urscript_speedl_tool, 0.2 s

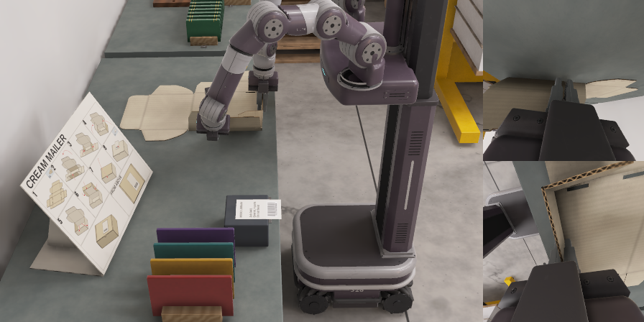R 36 1071 1794, -5 100 1, -100 -5 2, 7. L -118 1052 1603, -7 78 62, -99 -10 1, 9. Base. Camera 1103, -2 58 81, 100 3 0

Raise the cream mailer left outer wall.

speedl(in_tool([0.000, -0.001, 0.002, 0.04, 0.00, 0.00]), a=5) # right
rq_move(254) # right
speedl(in_tool([-0.002, 0.082, -0.011, 0.13, 0.13, -0.06]), a=5) # left
rq_move(217) # left
set_base([0.000, 0.000, 0.00])
